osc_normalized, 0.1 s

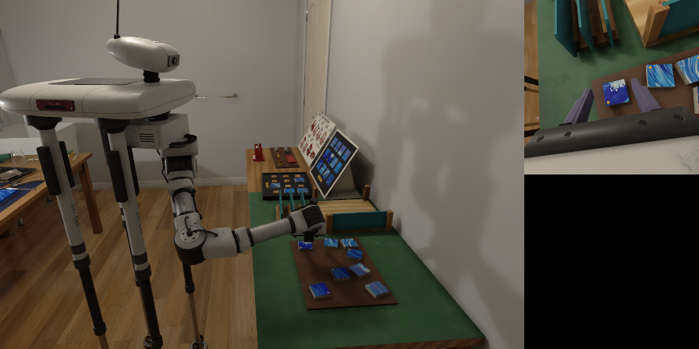R 700 14 70, -13 69 -71, 98 19 0, 65. Base. Camera 781 -1004 725, -21 90 -38, 97 22 -2

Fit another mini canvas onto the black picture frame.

[-0.002, -0.002, -0.001, 0.000, 0.000, 0.000, -0.19, 0.000, 0.000, 0.000]
